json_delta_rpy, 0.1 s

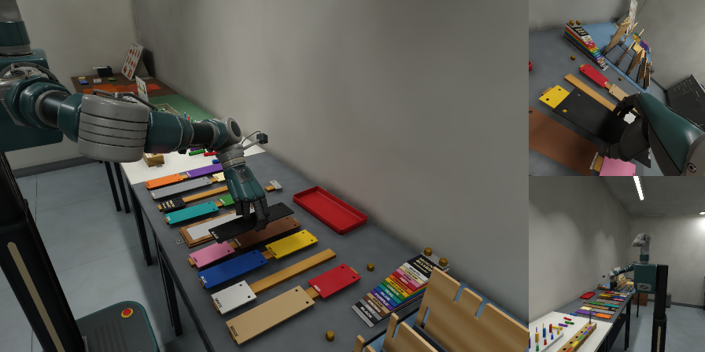R 451 -446 116, 1 -2 -100, 0 -100 2, 56, tips 15 11 124, 24 82 126, 6 82 125, -9 41 64, -21 39 58. Base. Camera 119 -1028 598, 47 75 -47, 85 -53 0

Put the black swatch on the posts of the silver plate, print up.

{"arm": {"position": {"x": -5.7, "y": 23.1, "z": -0.1}, "grip": 0.55}}
